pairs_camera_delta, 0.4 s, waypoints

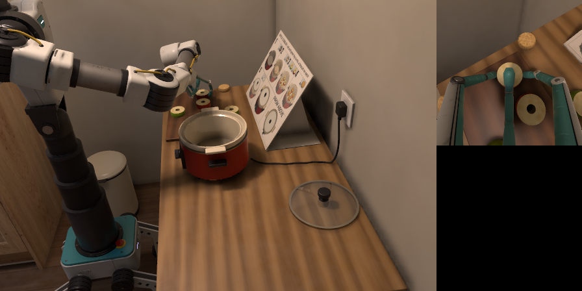R -76 -205 1641, 31 41 86, 60 62 -51, 69, tips 0 -38 200, 34 21 200, 39 -22 126. Camera 807, -9 -81 -58

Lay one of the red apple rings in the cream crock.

position x=-1 y=-25 z=-52 rotation rx=-4.2 ry=-8.3 rz=-5.8 grip=-15 thumb thumb_x=+0 thumb_y=+5 thumb_z=-1 index index_x=-6 index_y=-6 index_z=-1 middle middle_x=+0 middle_y=+0 middle_z=+0
